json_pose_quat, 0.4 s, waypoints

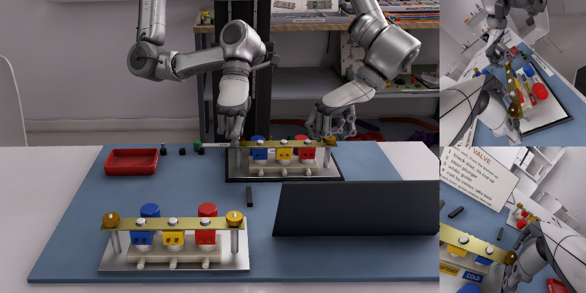R 571 -28 96, 0 0 -100, 98 -20 0, 22, tips 15 24 123, 17 78 124, 6 47 80, -11 43 71. L 570 185 97, 0 0 -100, -17 98 0, 22, tips 15 -24 122, 17 -77 123, 6 -47 80, -11 -43 71. Base. Camera 1364 -44 518, -88 -3 -48, -2 100 -2
{"right": {"position": [0.571, -0.028, 0.096], "rotation": [0.001, 0.773, 0.634, -0.002], "gripper": 0.022, "thumb": [0.015, 0.024, 0.123], "index": [0.017, 0.078, 0.124], "middle": [0.006, 0.047, 0.080], "ring": [-0.011, 0.043, 0.071]}, "left": {"position": [0.570, 0.185, 0.097], "rotation": [0.002, 0.088, -0.996, 0.001], "gripper": 0.022, "thumb": [0.015, -0.024, 0.122], "index": [0.017, -0.077, 0.123], "middle": [0.006, -0.047, 0.080], "ring": [-0.011, -0.043, 0.071]}, "base": [0.000, 0.000, 0.000]}

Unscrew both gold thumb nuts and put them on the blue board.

{"right": {"position": [0.571, -0.028, 0.095], "rotation": [-0.001, 0.771, 0.637, 0.000], "gripper": 0.000, "thumb": [0.017, 0.033, 0.122], "index": [0.018, 0.068, 0.122], "middle": [0.006, 0.047, 0.079], "ring": [-0.011, 0.043, 0.070]}, "left": {"position": [0.570, 0.185, 0.096], "rotation": [-0.001, 0.091, -0.996, 0.000], "gripper": 0.000, "thumb": [0.017, -0.033, 0.122], "index": [0.018, -0.067, 0.122], "middle": [0.006, -0.047, 0.079], "ring": [-0.011, -0.043, 0.070]}}
